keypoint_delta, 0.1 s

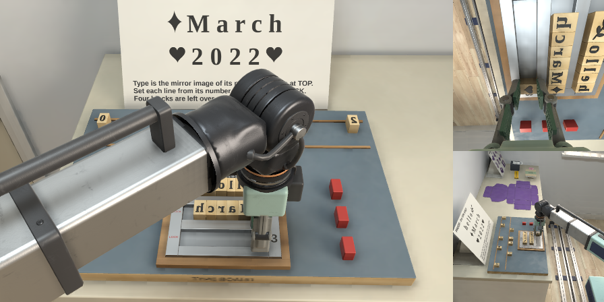R 43 527 350, 0 100 0, 2 0 100, 27. Camera 584, -1 72 70, 100 1 0

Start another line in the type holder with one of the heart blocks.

R500501500500500490501500510
